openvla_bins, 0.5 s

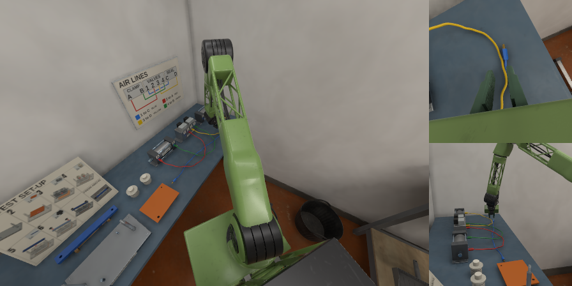R 72 -138 1255, 40 22 89, 75 48 -45, 24. Base. Head -23 47. Camera 877, 0 -69 -73

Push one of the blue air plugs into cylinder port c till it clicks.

148 129 144 128 136 135 60 128 128 128 128 128
